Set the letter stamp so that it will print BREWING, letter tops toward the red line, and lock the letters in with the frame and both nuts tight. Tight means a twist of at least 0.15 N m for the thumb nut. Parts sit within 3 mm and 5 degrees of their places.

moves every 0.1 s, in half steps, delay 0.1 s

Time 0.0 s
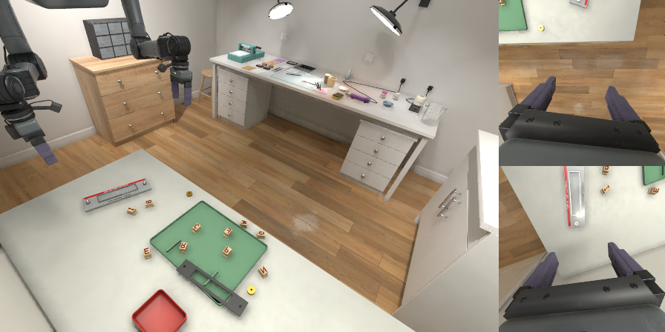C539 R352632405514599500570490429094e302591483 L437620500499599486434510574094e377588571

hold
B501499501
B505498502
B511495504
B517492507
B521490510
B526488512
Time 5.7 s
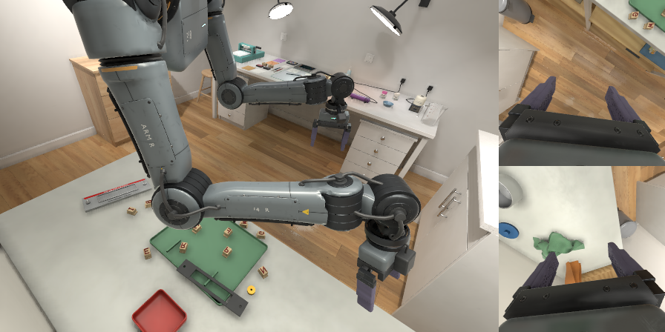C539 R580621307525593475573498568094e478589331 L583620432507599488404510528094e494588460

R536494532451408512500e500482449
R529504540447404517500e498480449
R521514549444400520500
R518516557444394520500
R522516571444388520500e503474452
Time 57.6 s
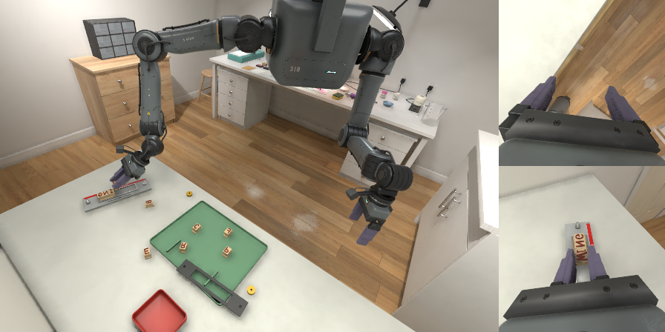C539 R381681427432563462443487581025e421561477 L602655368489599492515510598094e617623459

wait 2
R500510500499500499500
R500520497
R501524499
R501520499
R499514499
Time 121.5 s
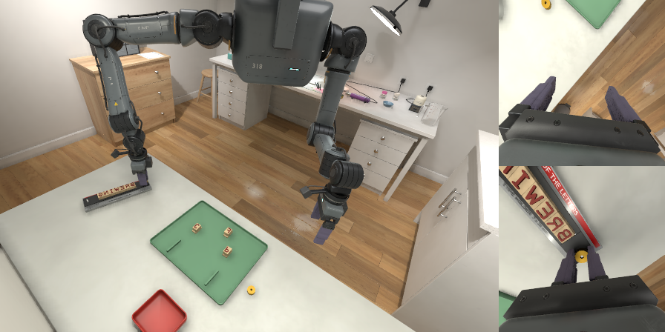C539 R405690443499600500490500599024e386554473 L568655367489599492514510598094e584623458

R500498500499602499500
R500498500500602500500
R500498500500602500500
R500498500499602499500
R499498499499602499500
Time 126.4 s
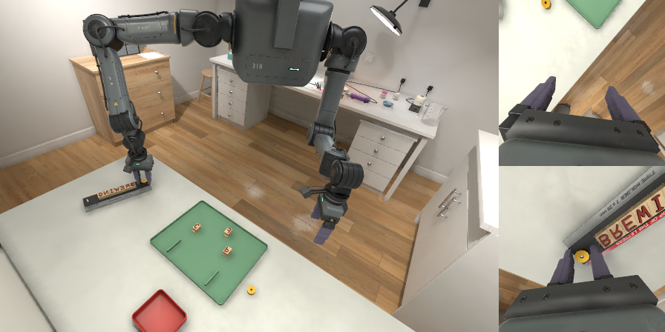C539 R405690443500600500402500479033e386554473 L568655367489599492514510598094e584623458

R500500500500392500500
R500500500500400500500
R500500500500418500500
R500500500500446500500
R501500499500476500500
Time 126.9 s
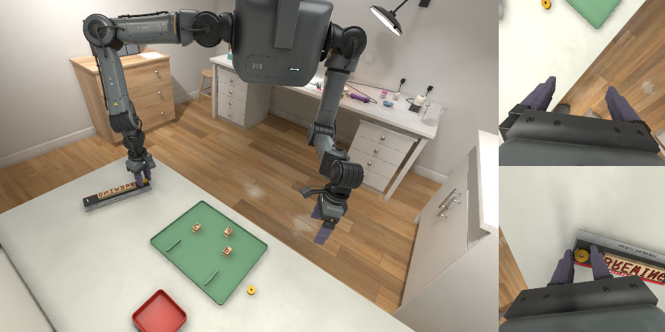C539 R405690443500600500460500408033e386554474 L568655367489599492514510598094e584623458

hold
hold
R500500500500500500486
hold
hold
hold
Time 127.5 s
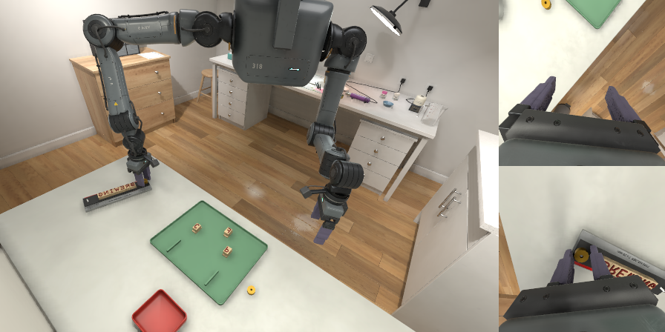C539 R405690443500600500470500405029e386554473 L568655367489599492514510598094e584623458

hold
hold
R500500500500516500500
R500500500500542500500
R500500500500570500500
R500500500500594500500
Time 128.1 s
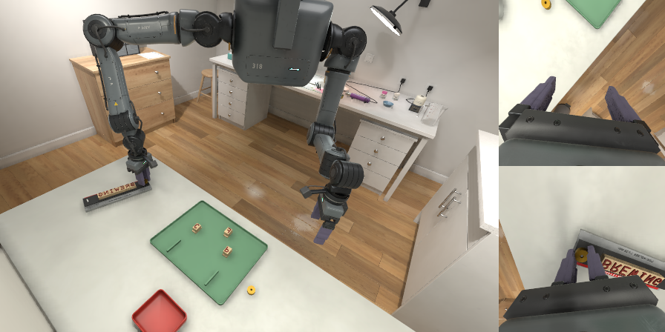C539 R405690443500600500450500413024e386554473 L568655367489599492514510598094e584623458

R500500500500604500500
R500500500500608500500
R500500500500608500500
R500498500500608500500
R500498500500608500500
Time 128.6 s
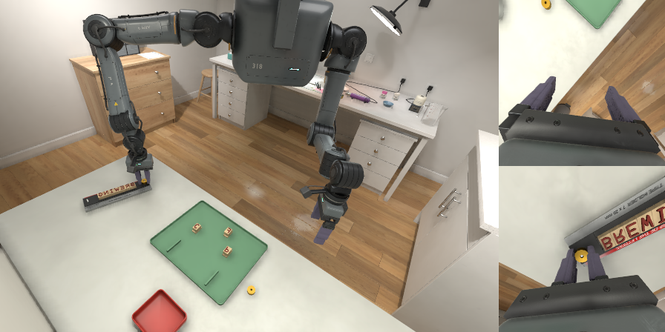C539 R405690443500600500401500485024e386554474 L568655367489599492514510598094e584623458

R500498500500608500500
R500498500500608500500
R500498500500608500500
R500498500500608500500
R500498500500608500500
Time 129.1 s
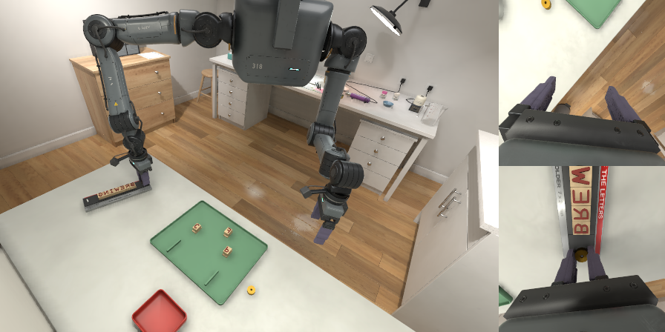C539 R405690443500600500437500578024e386554474 L568655367489599492514510598094e584623458

R500498500500610500500
R500498500500610500500
R500498500500608500500
R500498500499608501500
R500498500499608501500
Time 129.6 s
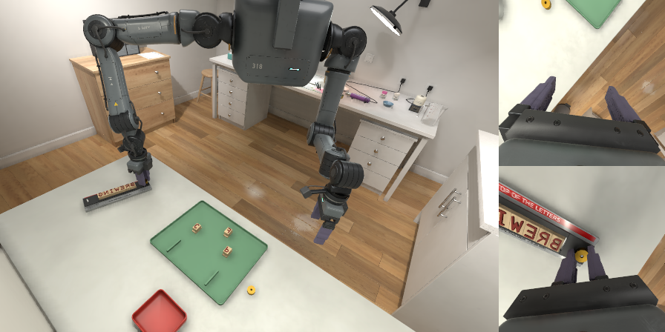C539 R405690443500600500545500589024e386554474 L568655367489599492514510598094e584623458

R500498500500608500500
R500498500500608500500
R500498500499608499500
R500498500499608499500
R500498500500608500500
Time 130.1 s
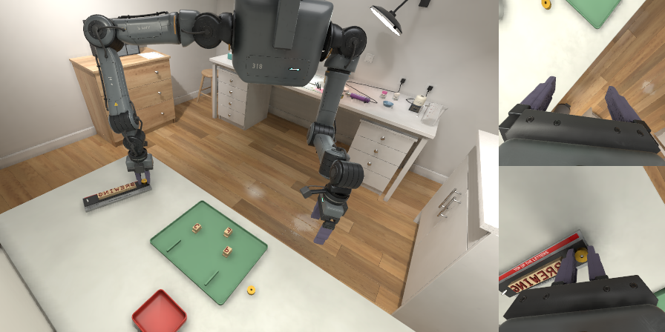C539 R405690443500600500598500517024e386554474 L568655367489599492514510598094e584623458

R500498500500610500500
R500498500500608500500
R500498500500598500500
R500498500500582500500
R500498500500556500500
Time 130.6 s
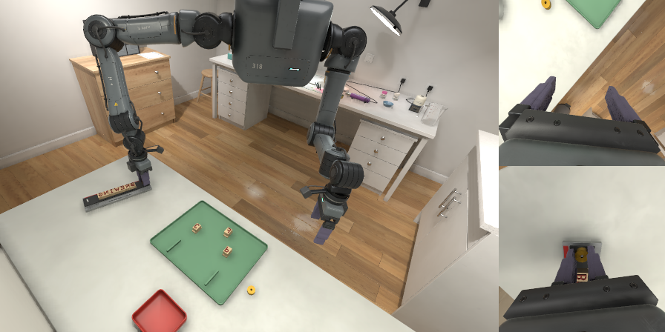C539 R405690443500600500567500426024e386554474 L568655367489599492514510598094e584623458

R500498500500526500500
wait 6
R500496500
hold
hold
hold
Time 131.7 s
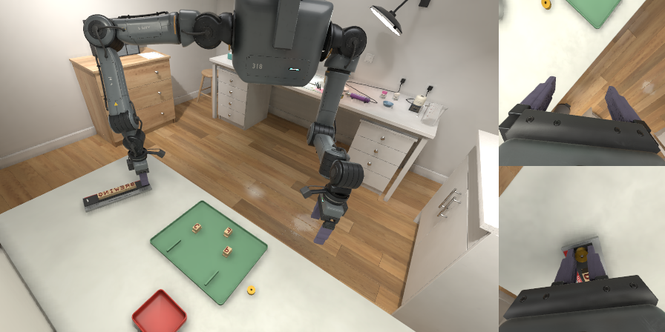C539 R405690443500600500546500411024e386554474 L568655367489599492514510598094e584623458

R500496500500500500514
R500496500500500500509
hold
hold
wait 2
R500500500499484501500
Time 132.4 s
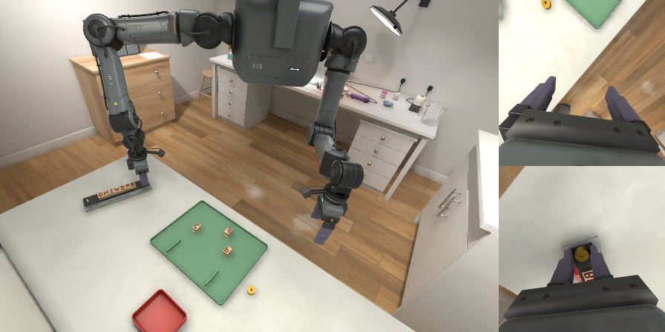C539 R405690443500600500546500411033e386554474 L568655367489599492514510598094e584623458

R500500500500456500500
R500500500500430500500
R499500499500408500500
R499500501500396500500
R500500500500392500500
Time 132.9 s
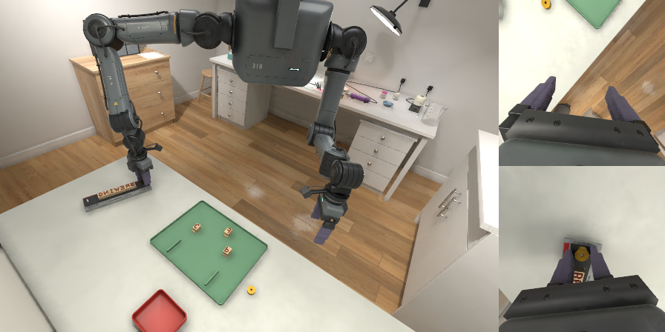C539 R405690443500600500588500453033e386554474 L568655367489599492514510598094e584623458

R500500500500392500500
R500500500500392500500
R500500500501392501500
R500500500501392501500
R501500499500392500500
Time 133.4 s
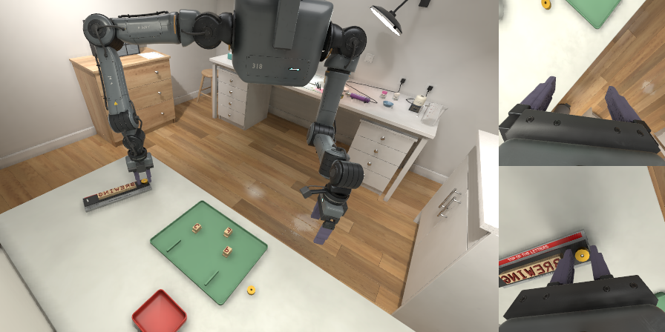C539 R405690443500600500585500552033e386554474 L568655367489599492514510598094e584623458

R500500500500392500500
R500500500500392500500
R500500500500392500500
R500500500500392500500
R500500500500392500500
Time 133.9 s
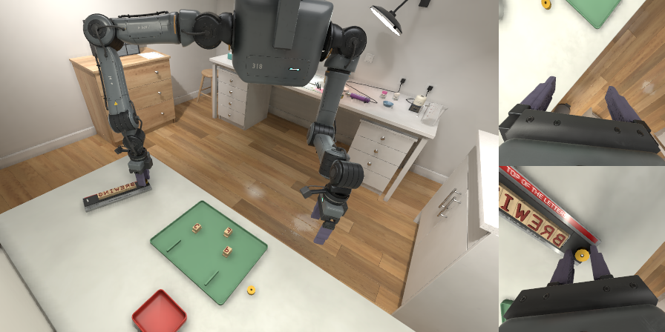C539 R405690443500600500498500600033e386554474 L568655367489599492514510598094e584623458

R500500500500392500500
R500500500500392500500
R500500500500392500500
R500500500500392500500
R500500500500392500500
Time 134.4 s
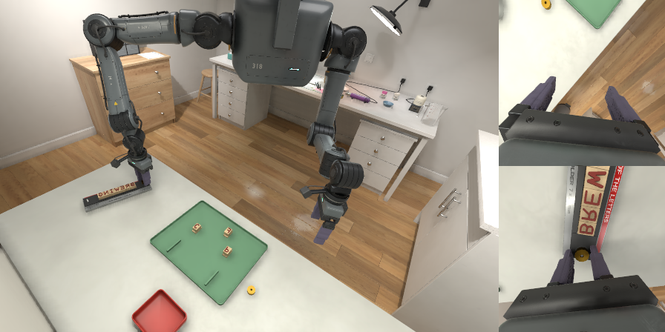C539 R405690443500600500413500549033e386554474 L568655367489599492514510598094e584623458

R500500500500392500500
R500500500500392500500
R500500500500392500500
R500500500500392500500
R500500500500392500500
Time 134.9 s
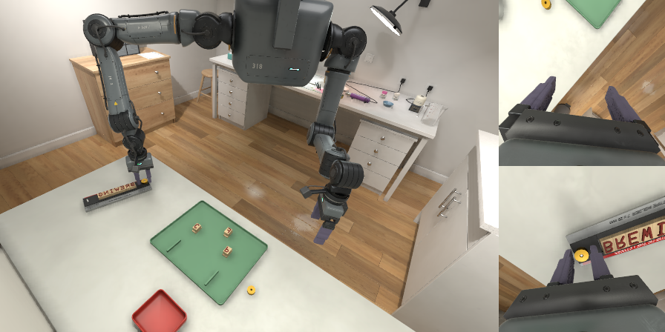C539 R405690443500600500419500441033e386554474 L568655367489599492514510598094e584623458

R500500500500400500500
R500500500500418500500
R500500500500446500500
R500500500500476500500
R500500500500494500500
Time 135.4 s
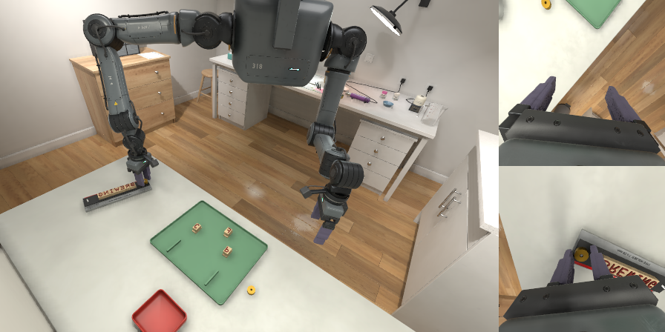C539 R405690443500600500469500405033e386554474 L568655367489599492514510598094e584623458

hold
R500500500500500500486
hold
hold
hold
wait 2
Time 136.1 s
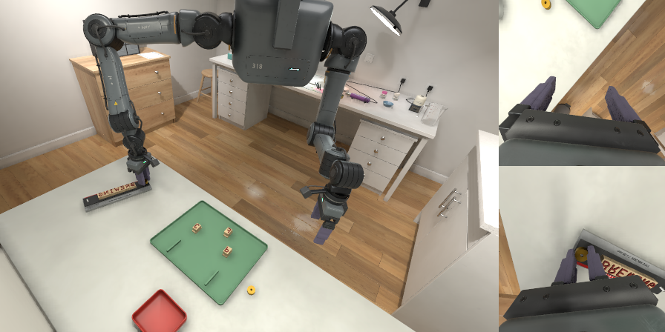C539 R405690443500600500470500405024e386554474 L568655367489599492514510598094e584623458

R500500500500516500500
R500500500500544500500
R500500500500570500500
R500500500500592500500
R500500500500604500500
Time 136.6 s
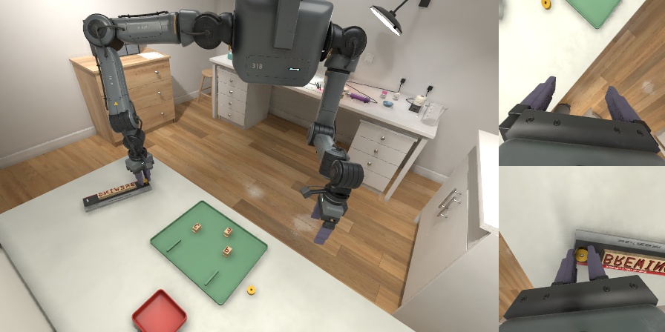C539 R405690443500600500435500424024e386554474 L568655367489599492514510598094e584623458

R500500500500608500500
R499500499500608500500
R499500499500608500500
R499500499500608500500
R499500499500608500500
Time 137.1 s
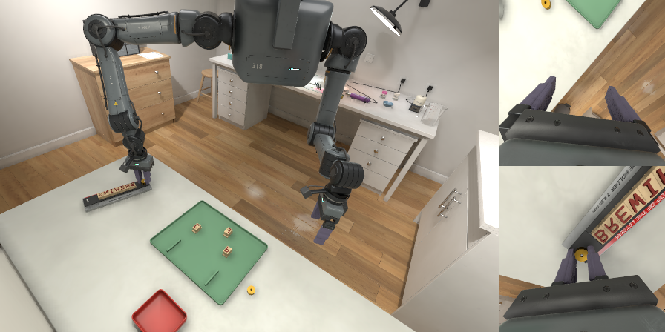C539 R405690443500600500401500516024e386554474 L568655367489599492514510598094e584623458

R499500499499608501500
R499500499499608501500
R499500499500608500500
R499500499500608500500
R499498499500608500500
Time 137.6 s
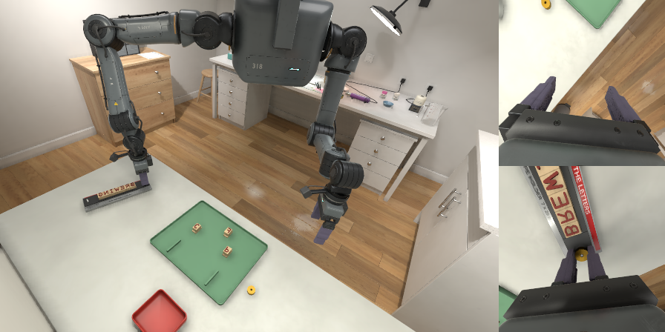C539 R405690443500600500464500593024e386554474 L568655367489599492514510598094e584623458

R499498499500608500500
R499498499499608501500
R499498499499608501500
R499498499500608500500
R499498499500610500500
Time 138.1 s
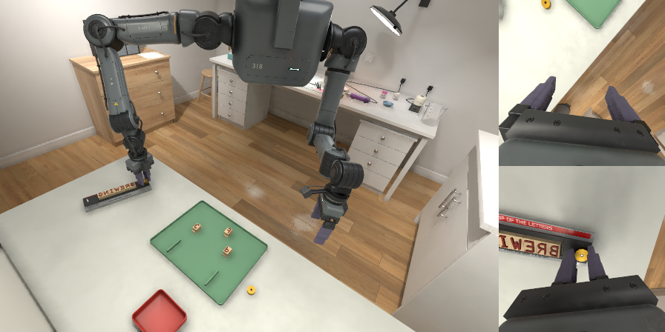C539 R405690443500600500562500579024e386554474 L568655367489599492514510598094e584623458

R500498500500608500500
R500498500500608500500
R500498500499608501500
R500498500499608501500
R500498500499608499500
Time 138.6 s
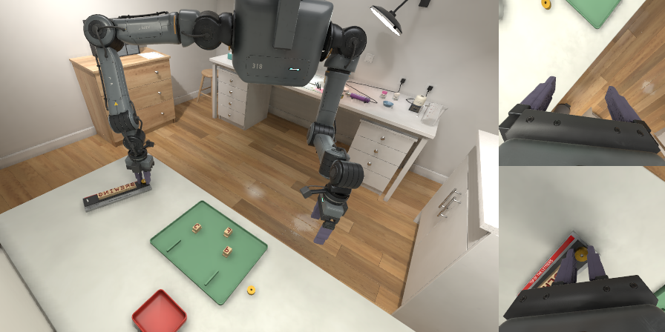C539 R405690443499600500599501486024e386554474 L568655367489599492514510598094e584623458

R500498500499608499500
R500498500500600500500
R500498500500584500500
R500498500500556500500
R500498500500524500500
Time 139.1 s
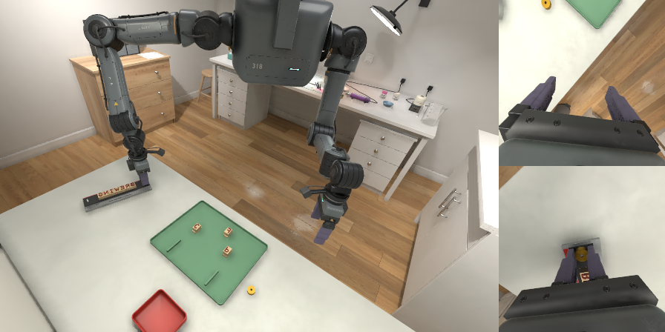C539 R405690443500600500548500412024e386554474 L568655367489599492514510598094e584623458

hold
hold
hold
hold
R500498500500500500514
R500498500500500500509
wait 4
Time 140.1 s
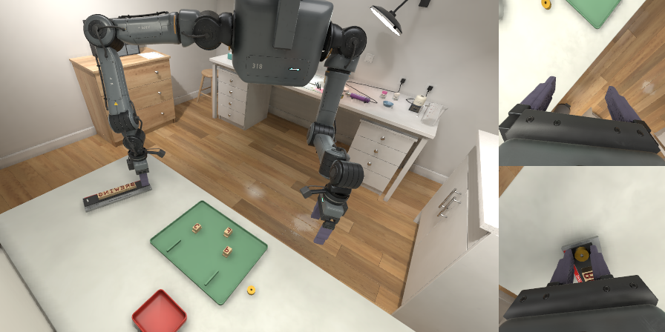C539 R405690443500600500546500411033e386554474 L568655367489599492514510598094e584623458

R500500500500486500500
R500500500500460500500
R500500500500434500500
R500500500500414500500
R500500500500404500500
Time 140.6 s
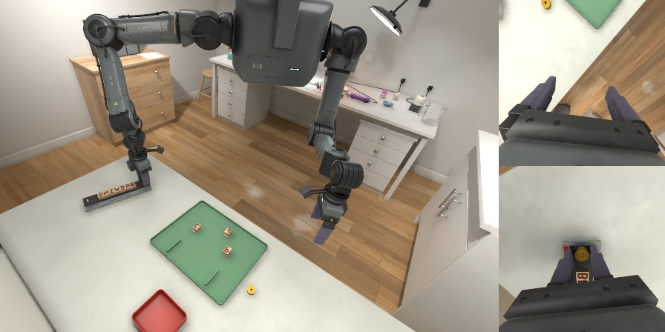C539 R405690443500600500581500442033e386554474 L568655367489599492514510598094e584623458

R500500500500400500500
R500500500500400500500
R500500500500400500500
R500500500500400500500
R500500500500400500500
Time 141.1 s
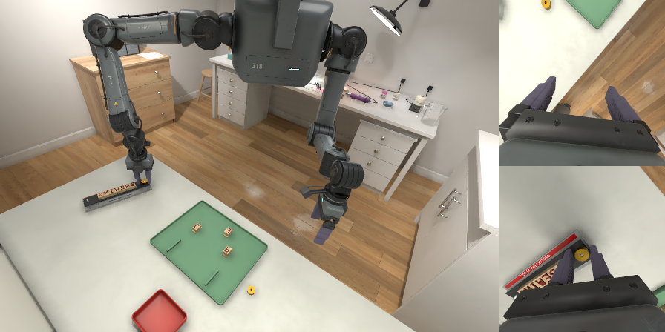C539 R405690443500600500597500524033e386554474 L568655367489599492514510598094e584623458

R500500500500400500500
R500500500501400501500
R500500500501400501500
R500500500500400500500
R499500501500400500500
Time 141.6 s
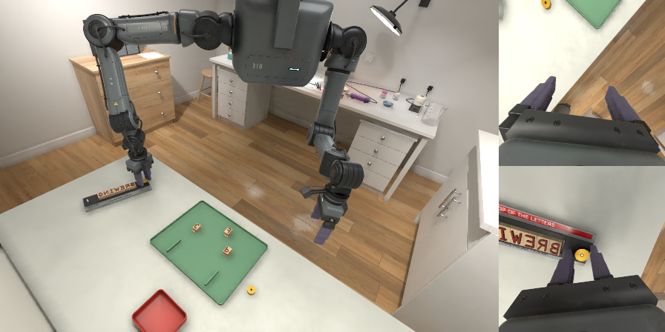C539 R405690443500600500527500596033e386554474 L568655367489599492514510598094e584623458

R499500501500400500500
R500500500500400500500
R501500499500400500500
R501500499500400500500
R500500500500400500500
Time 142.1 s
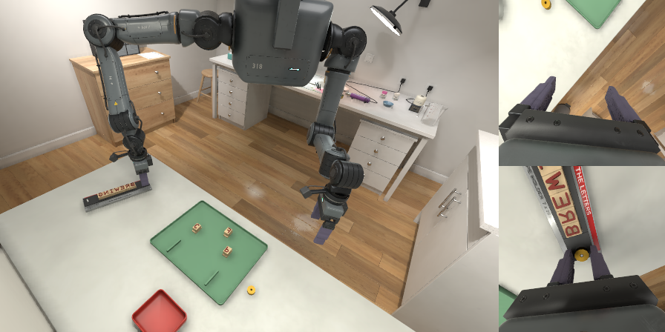C539 R405690443500600500444500583033e386554474 L568655367489599492514510598094e584623458

R500500500500400500500
R500500500500400500500
R500500500500398500500
R500500500500398500500
R500500500500408500500
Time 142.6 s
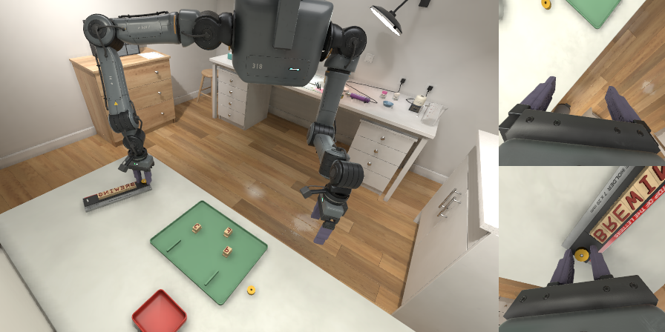C539 R405690443500600500400500501033e386554474 L568655367489599492514510598094e584623458

R500500500500426500500
R500500500500450500500
R500500500500476500500
hold
hold
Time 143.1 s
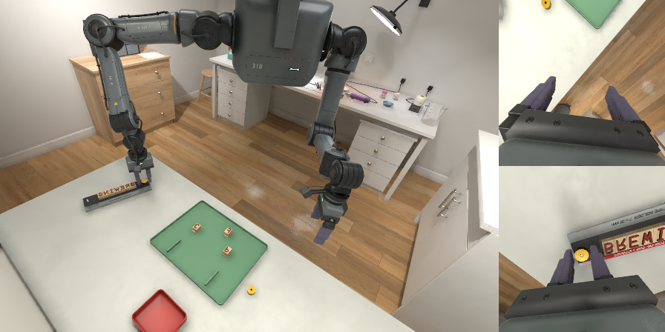C539 R405690443500600500412500453033e386554474 L568655367489599492514510598094e584623458

R500500500500502500486
hold
hold
hold
hold
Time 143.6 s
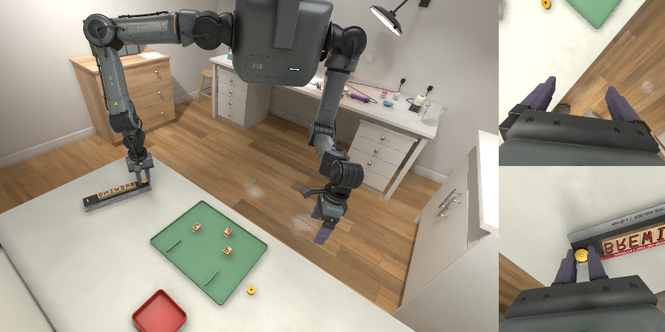C539 R405690443500600500411500454024e386554474 L568655367489599492514510598094e584623458

hold
R500500500500514500500
R500500500500542500500
R500500500500570500500
R500500500500592500500
R500500500500602500500
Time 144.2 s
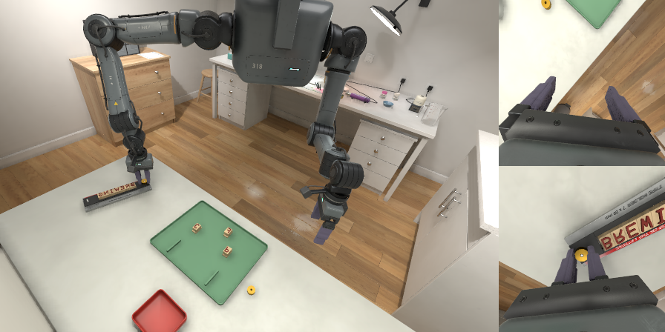C539 R405690443500600500402500482024e386554474 L568655367489599492514510598094e584623458

R499500499500606500500
R499500499500606500500
R500500500500606500500
R500500500500608500500
R500500500500608500500
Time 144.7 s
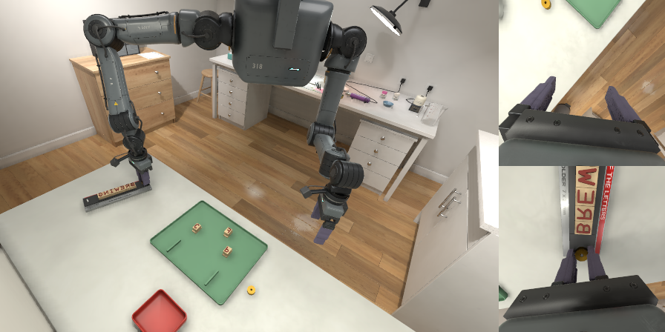C539 R405690443500600500432500573024e386554474 L568655367489599492514510598094e584623458

R499500499500606500500
R499500499500606500500
R499500499499606501500
R500498500499606501500
R500498500500608500500
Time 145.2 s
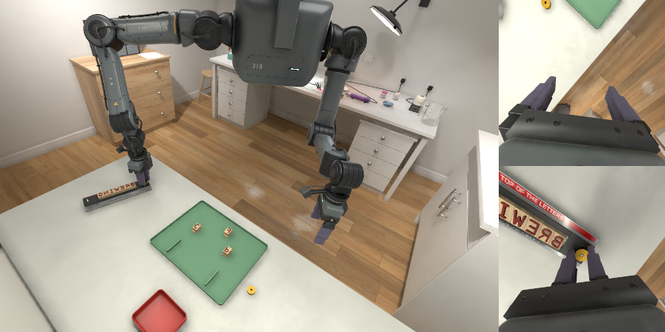C539 R405690443500600500527500596024e386554474 L568655367489599492514510598094e584623458

R500498500499608499500
R499498499499606499500
R499498499500606500500
R499498499500608500500
R500498500500608500500
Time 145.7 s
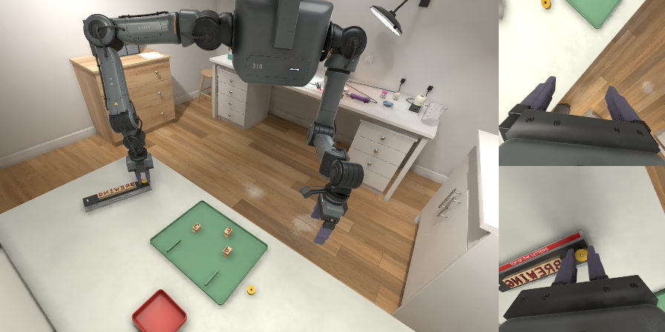C539 R405690443500600500596500527024e386554474 L568655367489599492514510598094e584623458

R500498500500598500500
R499498501500582500500
R497498500500556500500
R497500500500526500500
hold
